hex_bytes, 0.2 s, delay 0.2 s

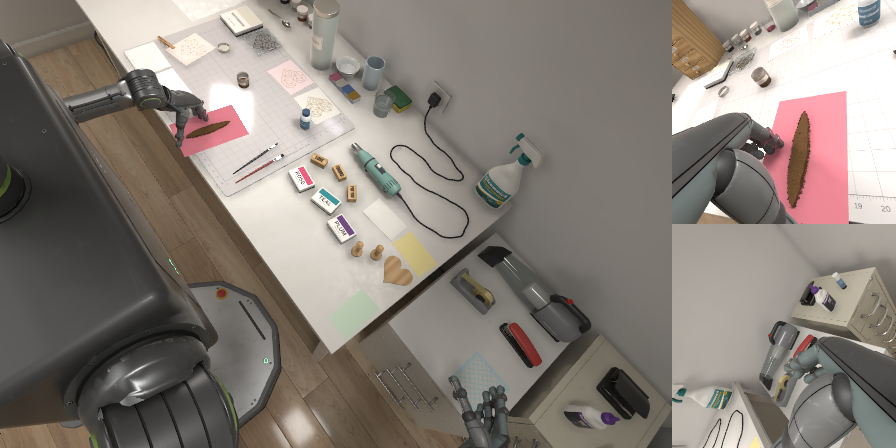R 394 793 16, 4 20 98, 89 43 -13, 114, tips 18 -13 147, 25 124 148, 5 125 149, -15 125 145, -33 123 122. L -343 959 765, -5 99 -12, -38 -13 -92, 114, tips 18 13 147, 25 -124 148, 5 -125 149, -15 -125 145, -33 -123 122. Camera 1752, 11 90 43, 99 -12 0

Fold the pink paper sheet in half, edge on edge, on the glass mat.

7FF8037FD8008008000008008008008008008008008008008008008008008008008508D181C800800800000800800800800800800800800800800800800800800800
